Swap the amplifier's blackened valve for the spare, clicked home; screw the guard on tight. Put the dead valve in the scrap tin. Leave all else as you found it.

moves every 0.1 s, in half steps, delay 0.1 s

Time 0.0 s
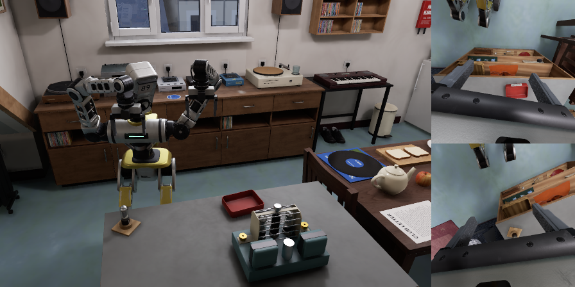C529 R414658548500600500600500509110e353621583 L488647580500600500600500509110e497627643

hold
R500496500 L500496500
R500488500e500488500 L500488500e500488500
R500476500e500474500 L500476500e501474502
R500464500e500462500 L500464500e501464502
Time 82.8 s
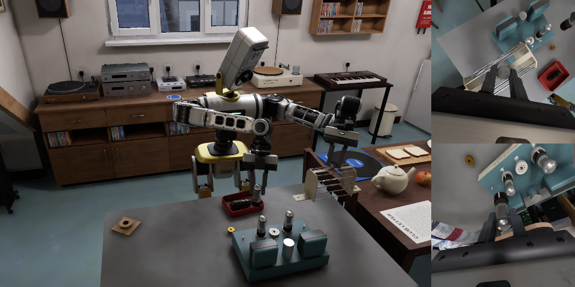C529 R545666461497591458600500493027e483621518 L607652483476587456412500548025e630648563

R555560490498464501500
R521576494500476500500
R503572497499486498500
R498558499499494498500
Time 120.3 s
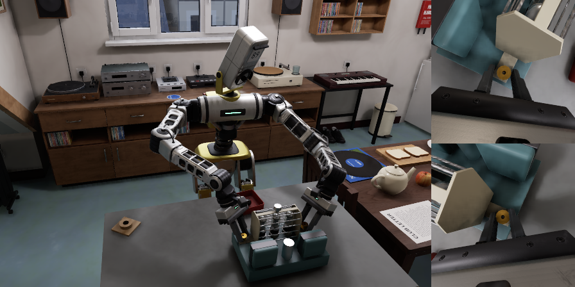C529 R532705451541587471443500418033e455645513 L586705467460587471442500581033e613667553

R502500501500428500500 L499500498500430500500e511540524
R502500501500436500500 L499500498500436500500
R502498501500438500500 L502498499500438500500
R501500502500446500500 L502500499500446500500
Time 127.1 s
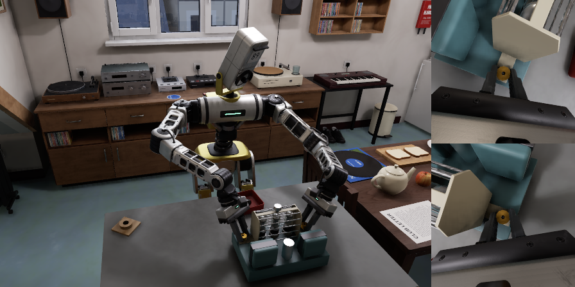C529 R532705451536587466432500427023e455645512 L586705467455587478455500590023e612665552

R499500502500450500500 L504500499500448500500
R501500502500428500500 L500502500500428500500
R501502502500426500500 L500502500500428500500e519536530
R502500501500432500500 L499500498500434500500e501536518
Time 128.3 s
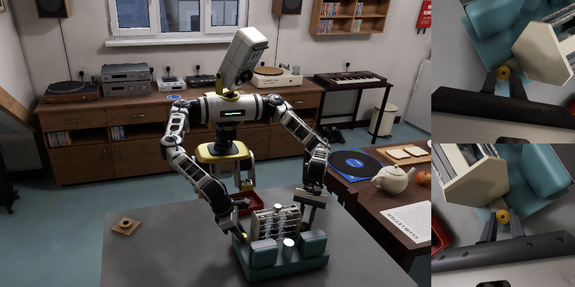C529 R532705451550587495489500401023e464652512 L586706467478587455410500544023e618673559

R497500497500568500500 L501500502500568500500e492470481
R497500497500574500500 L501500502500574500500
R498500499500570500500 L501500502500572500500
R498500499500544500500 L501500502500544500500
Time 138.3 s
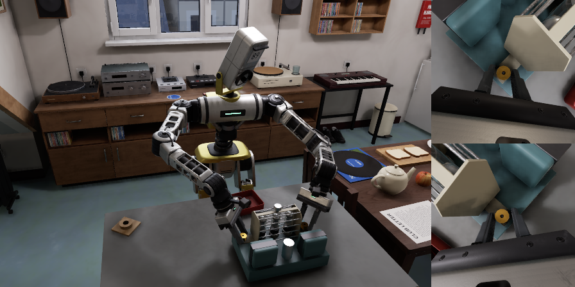C529 R532705451548587485470500404033e456648512 L586706467471587460420501560032e617670557

R501500502500438500500 L504500499499438502500
R501500504500450500500 L502500499499450502500
R501500502500474500500 L502502499500474500500
R499500498498504501467 L498500499500506500468
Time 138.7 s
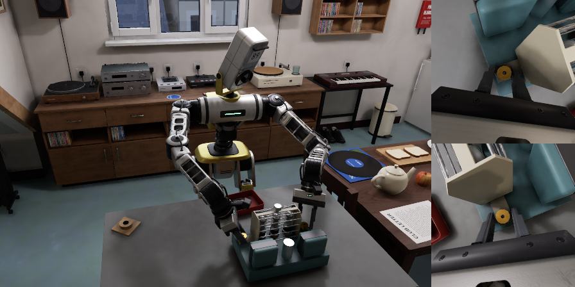C529 R532705452550587505510501400033e470652512 L587706467488586451403500524032e618674560

R499502496498536501500 L498500501502536499500
R499500498500556500500 L498500501502554499500
R500498500500560500500 L501500502500560500500
R499498498500564500500e457468502 L501500502500566500500e493474483
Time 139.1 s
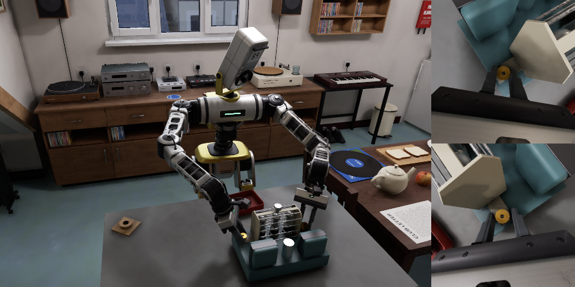C529 R532705451549587491481500402030e462651512 L586706467475587457414500550023e618673559

R499500496499570498500 L501500502500570500500
R499500496499574498500 L501500502500574500500
R499500498500558500500 L501500502500558500500
R499500498502528499500 L502500501500528500500
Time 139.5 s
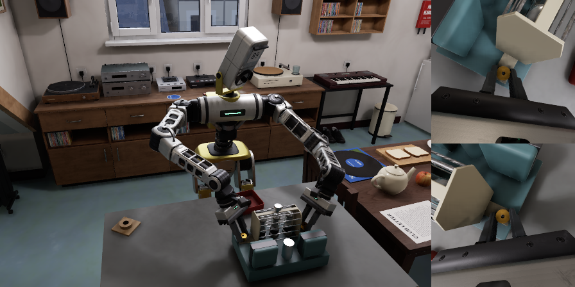C529 R532705451538586467436499423024e455643513 L586706467457587475450500587023e614667553

R500500500502490499510 L502500499500490500510
R500500500500454500508 L504500499500454500509
R502500501500432500500 L502500499500432500500
R501500502502428499500e520546498 L500500500500428500500e522538531
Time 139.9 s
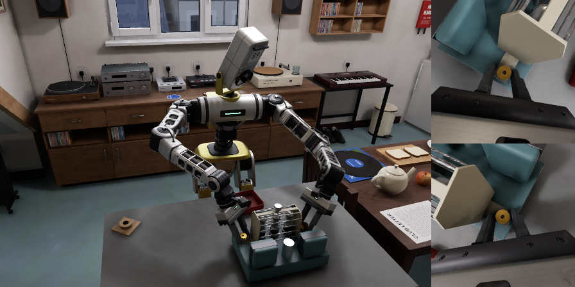C529 R532705451543587474449499414032e455644512 L587706467462587468437501577032e615667554

R501500502502434499500 L499500498500434500500e501540518
R501502502500438500500 L503500497501438502500
R502500501498438501500 L501500498501438502500
R501500502500454500500 L502500499500454500500
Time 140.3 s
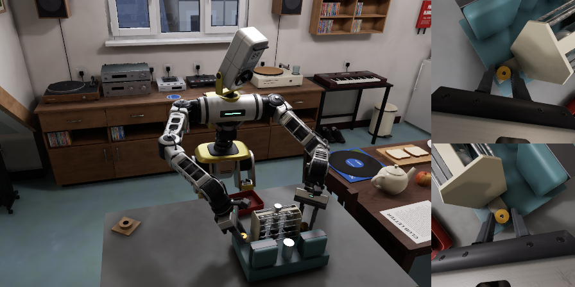C529 R532705451550587498496500400032e462651512 L587705467481587454408500538032e617674559

R501502502500480500467 L500500500500480500468
R498502499498512501500 L500500500500512500500
R499500496498540501500 L498500501500540500500
R499500496500556500500 L498500501500556500500
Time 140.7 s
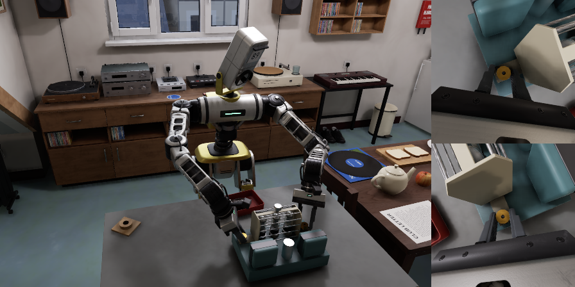C529 R532705451550586501502500400024e469652512 L587706467484587453405501532032e617675559

R499500496500562500500 L498500501500562500500
R499500496500568500500 L498500501500566500500e492472479
R499500496500574500500 L500500500500572500500
R497500497500574500500 L500500500500574500500
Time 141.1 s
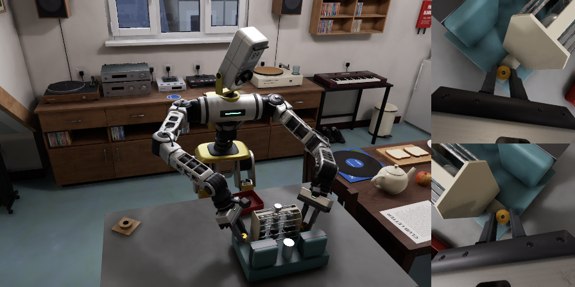C529 R532705451545587477455500411024e456649512 L586706467464587466431500573024e617671557

R498500499500550500500 L500500500500550500500
R498500499500520500500 L500500500500520500500
hold
hold
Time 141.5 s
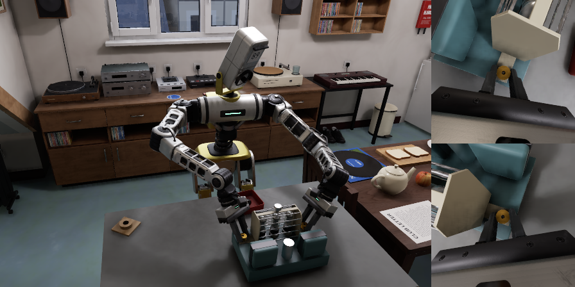C529 R532705451536586465431500428024e455643512 L586706467455586478456500590024e611665551

R500500500500468500510 L501500498499468498510
R501500502500436500508 L503500497499436498508
R501500502500426500500 L501500498500424500500e532538538
R503500503500430500500 L500502500501430502500e510542526
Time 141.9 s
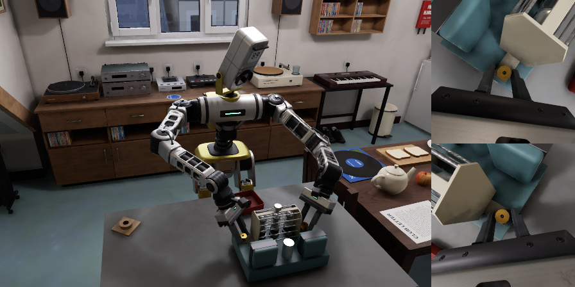C529 R532705451545587478455500411032e455647513 L586705467465587465431501572032e616668555

R503502503500434500500 L501500498500436500500
R501502502500438500500 L502500499500438500500e497522509
R501500502500446500500 L502500499500446500500
R501500502498468501500 L500500500500470500500
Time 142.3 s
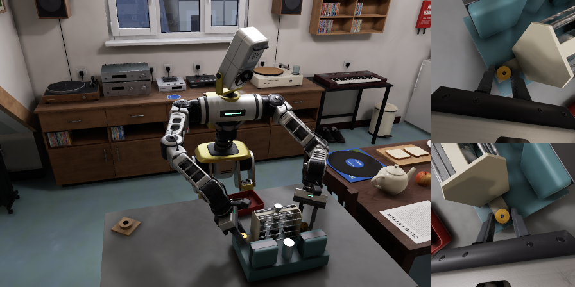C529 R532705451550586501502501400032e465652512 L587706467484587453405501532032e617675559

R500500500498498501468 L500500500500498500468
R497500497501530502500 L498502501500530500500e517478501
R499500496501552502500 L500500500500552500500
R499500496500562500500 L500500500500560500500e508472493
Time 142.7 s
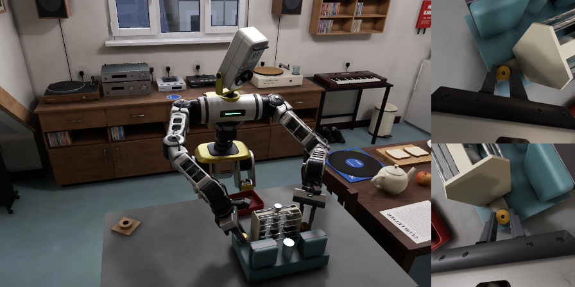C529 R532705451550587498496500400023e467652512 L586705467481587454408500539024e617674559

R497500497500564500500e447468505 L500500500500564500500
R497500497500570500500 L501500502500568500500
R497500497500574500500 L501500502502572499500
R498500499500564500500 L501500502500564500500
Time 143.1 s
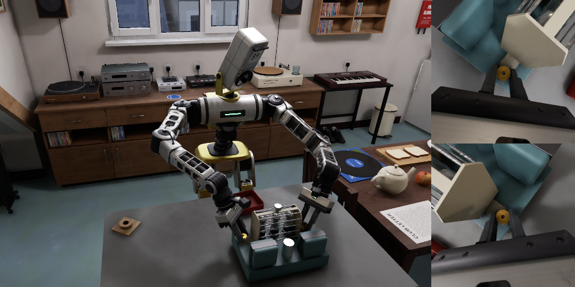C529 R532705451543587475449500414023e456646512 L586705467461587468437500577024e617669556

R498500499500538500500 L501500502500536500500
R498500501500504500510 L502500499499502498510
R500500500500466500509 L501500498499464498508
R502500499500438500500 L502500499500438500500
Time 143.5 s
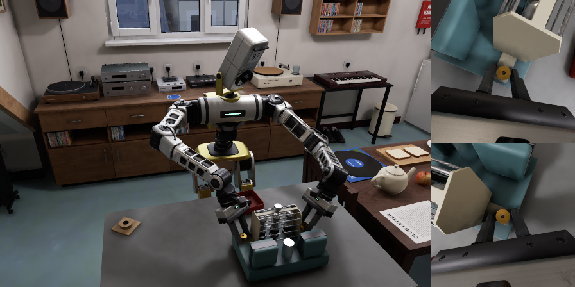C529 R532706451539587468437500423033e455642513 L586705467458587474449501586034e612666552

R501500502500430500500e516548497 L500502500501430502500e527530534
R501500502500432500500 L501502498500432500500e507534523
R501502502500436500500 L501500498500436500500
R501502502500440500500 L502500499500438500500
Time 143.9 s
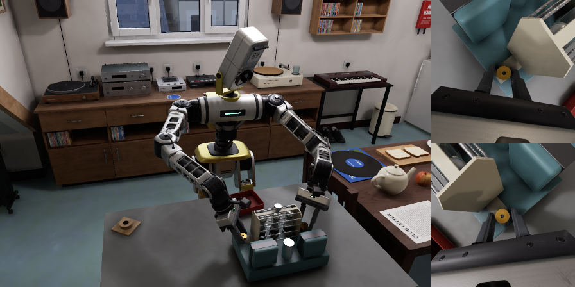C529 R532705451549587491482500402032e459650512 L586706467476587457413501550033e618672558

R501500502500452500500 L502500499498452501500
R501500502498474501500 L500500500498476501500
R499500498498504501468 L500500500501504502467
R499500496501534502500 L498500501502534499500
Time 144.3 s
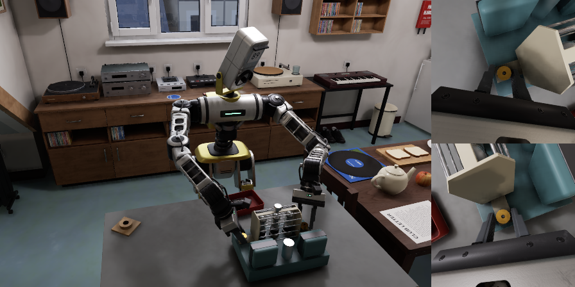C529 R532705452550586505510500400029e470652512 L587706467488586451403501525033e618674560

R499500496500554500500 L498500501502552499500
R499500496500564500500 L500500500500562500500
R497500497500560500500 L500500500500558500500
R498500499499536498500 L500500500500536500500
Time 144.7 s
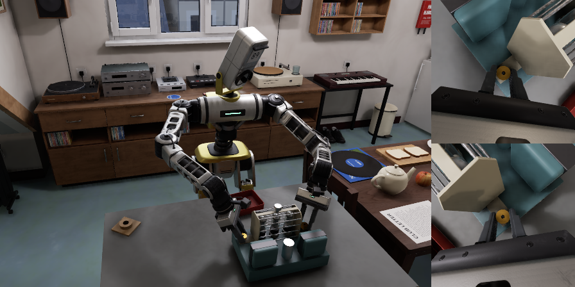C529 R532705451548587486473500404025e459651512 L586706467471587460419500559025e618672558

hold
R500500500502504499500
hold
hold
L502500501500538500500
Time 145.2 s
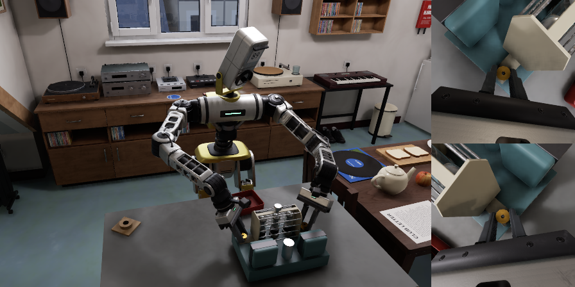C529 R532705451547586482463500407025e456649512 L586706467467587463426500567024e617671557

L501500502500574500500
L500500500498560501500
L500500500498528499500
hold
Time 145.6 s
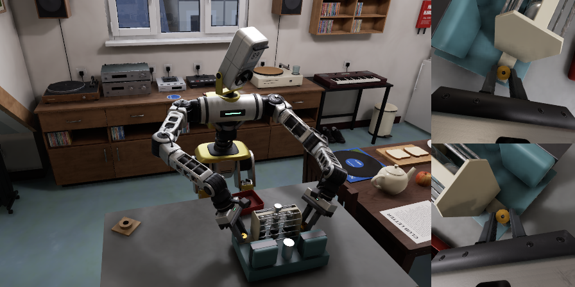C529 R532705451547586482463500407025e456649512 L586706467456587477452499588023e612666552

hold
R499500498500532500500
R499500496500564500500
R497498497500564500500
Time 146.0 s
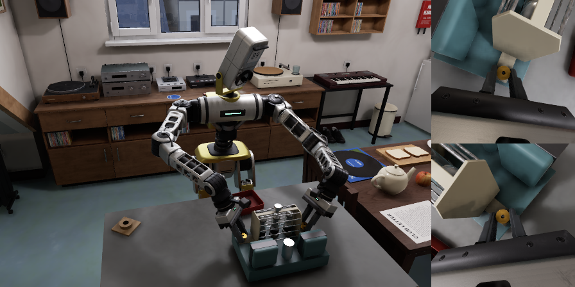C529 R532706451545587477455500411025e455648512 L586706467456587477454500589023e611666551

R498498499500536500500
hold
hold
L500500500500500500500
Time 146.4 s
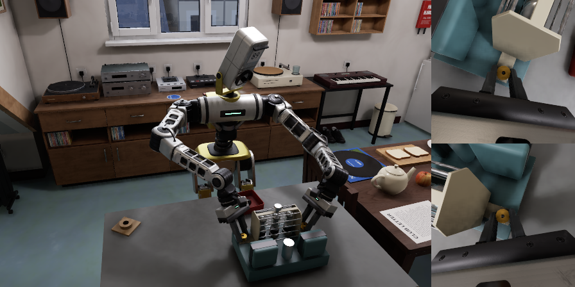C529 R532706451536587465431499428023e455644512 L586706467456587477454500589023e611666551

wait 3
R499498498499500498513 L500500500500500500513
hold
R500500500
hold
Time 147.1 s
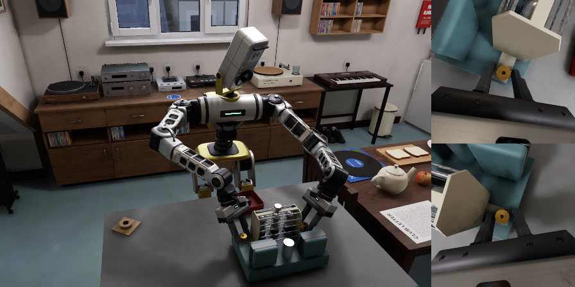C529 R531705451536586465431500428036e455644513 L586706467456587477454500589036e611666551

hold
R501482502 L500480500500502500500
R499450502502498501500 L501450502
R486422508503488503500 L508422514501490498500
R466412520504470507534 L520412534504470493534
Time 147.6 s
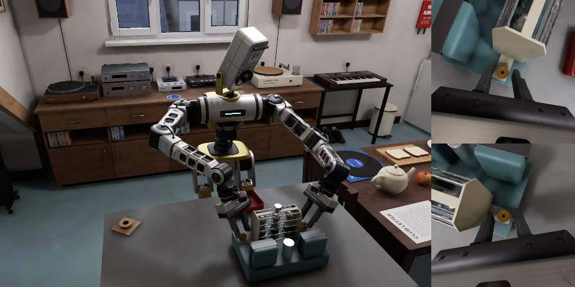C529 R531698451536587466432500427036e454641513 L586698467456587477454500589036e612663551

R454412528507458508500 L528412546505458490500
R453418531507454508500 L527420550506456492500
R458434527504460507500 L523434543507460494500
R466452520504470507500 L518450532507470496500
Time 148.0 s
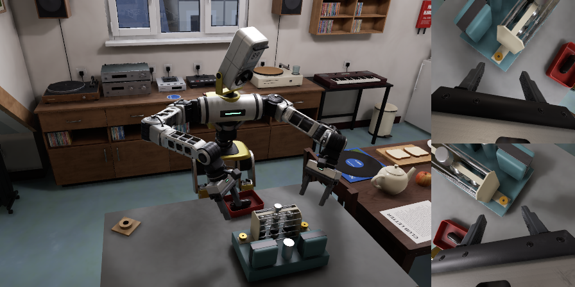C529 R522680457539590481457499410070e447635515 L592680477470590469430501571070e623659558

R481472512504480505500 L512470519504482499500
R492488502 L506488507502492499500
hold
hold
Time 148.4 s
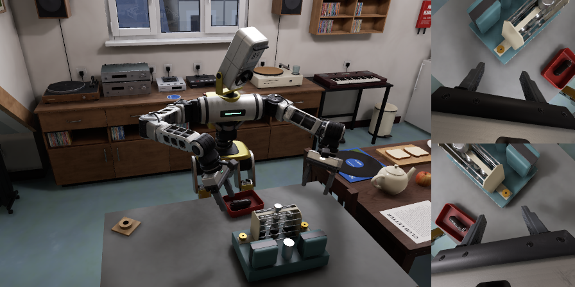C529 R518674459539591487468500405070e445632516 L594674481475591468422500562070e626656561

R500502500
hold
hold
hold
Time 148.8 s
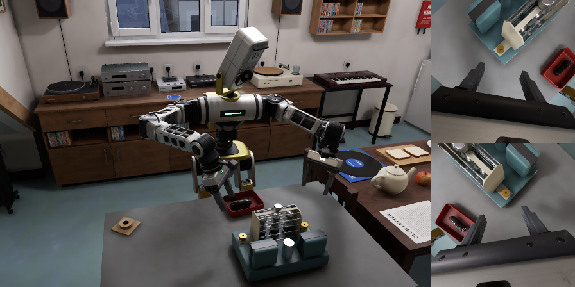C529 R518674459539591487468500405070e445632516 L594675481475591468422500562070e626656560

hold
hold
hold
hold
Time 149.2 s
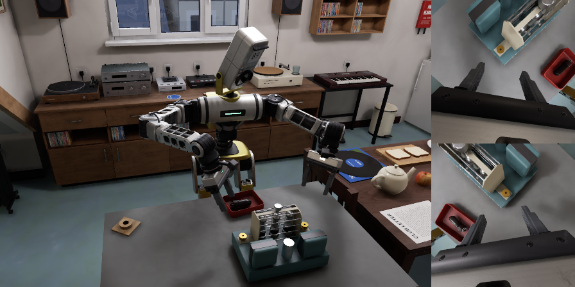C529 R518674459539591487468500405070e445632516 L594675481475591468422500563070e626656560

done
